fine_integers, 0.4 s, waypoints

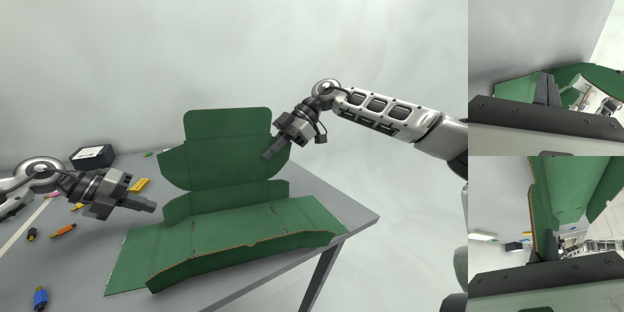R 439 -284 168, 15 68 -72, -98 19 -2, 3. L 492 30 56, -8 -77 -64, -11 -63 77, 0. Base. Head -25 27. Camera 123 -39 357, 81 -38 -45, -42 -91 0
43860,-28433,16832,-15735,18954,6134,266,49229,3017,5618,22551,-1729,-292,0,0,0,0,-4359,4639

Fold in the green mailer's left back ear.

43546,-28336,16444,-15740,18949,6126,0,48807,1564,4927,22393,-1642,-103,500,5,-1,0,-4363,4641
